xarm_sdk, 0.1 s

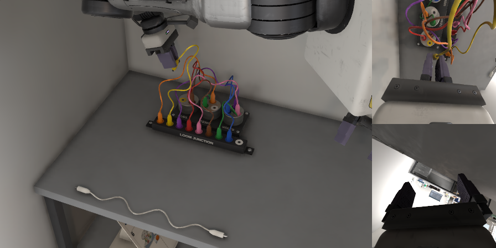R 126 -67 983, -36 61 -71, -31 -79 -52, 94. L 542 268 1020, -24 -29 -93, -78 63 0, 11. Base. Camera -582 568 1827, 71 -22 -66, -29 -96 0
right.set_servo_cartesian([126.0, -67.2, 982.9, -143.5, 28.2, -2.2])
right.set_gripper_position(850)
left.set_servo_cartesian([541.7, 268.2, 1020.0, 179.9, -22.0, -129.0])
left.set_gripper_position(96)
base.move(0.0, 0.0, 0.0)

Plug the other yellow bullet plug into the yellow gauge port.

right.set_servo_cartesian([126.0, -67.1, 983.1, -143.4, 28.2, -2.2])
left.set_servo_cartesian([539.0, 249.1, 969.0, 179.9, -22.2, -129.0])
left.set_gripper_position(0)
